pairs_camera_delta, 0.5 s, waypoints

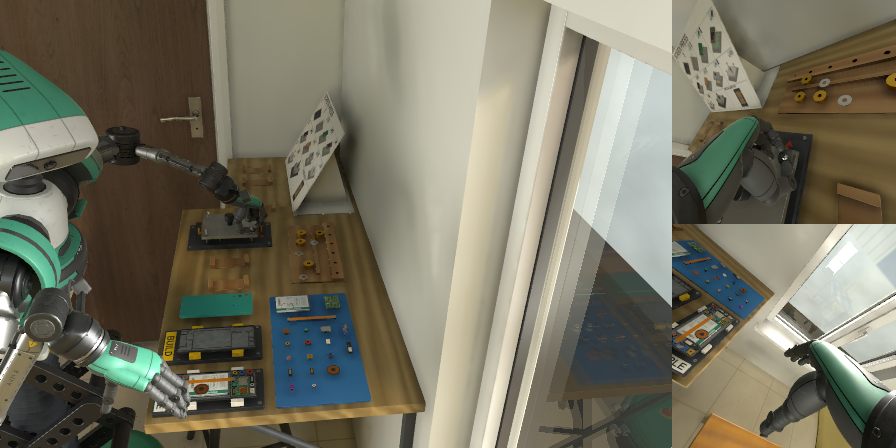R -302 284 984, -2 88 48, 99 -4 13, 96, tips 15 -12 123, 21 106 124, 4 106 125, -13 107 122, -28 104 102. L -237 20 1744, -2 88 48, -67 34 -66, 8, tips 18 -30 106, 18 -63 109, 6 -44 67, -10 -42 60, -22 -40 54. Base. Camera 1761, 3 -87 -48

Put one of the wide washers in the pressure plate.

R: position x=+0 y=+0 z=+0 | L: position x=+0 y=+5 z=+3 grip=+1 thumb thumb_x=+0 thumb_y=+1 thumb_z=+0 index index_x=+0 index_y=-1 index_z=+0 middle middle_x=+0 middle_y=+0 middle_z=-1 ring ring_x=+0 ring_y=+0 ring_z=+0 little little_x=+1 little_y=+0 little_z=+0 | base forward=+0 left=+0 turn_left=+0.0
